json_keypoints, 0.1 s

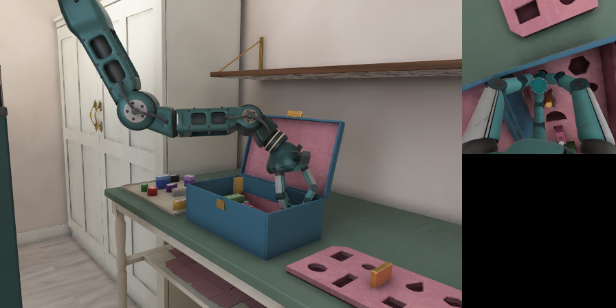R 497 -325 78, 7 -26 -96, -71 67 -23, 23, tips 0 -20 152, 18 10 152, -17 10 152. Base. Camera -109 -907 349, 57 80 -17, 82 -58 2
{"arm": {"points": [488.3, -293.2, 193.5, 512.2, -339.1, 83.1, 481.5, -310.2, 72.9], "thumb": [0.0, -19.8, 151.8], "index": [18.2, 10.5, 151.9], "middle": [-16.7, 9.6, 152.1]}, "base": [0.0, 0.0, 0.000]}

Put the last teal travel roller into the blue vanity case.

{"arm": {"points": [487.9, -295.5, 187.9, 508.7, -333.6, 75.1, 487.3, -315.3, 68.6], "thumb": [0.0, -12.2, 148.1], "index": [7.9, 4.9, 147.0], "middle": [-6.5, 3.1, 146.5]}, "base": [0.0, 0.0, 0.001]}
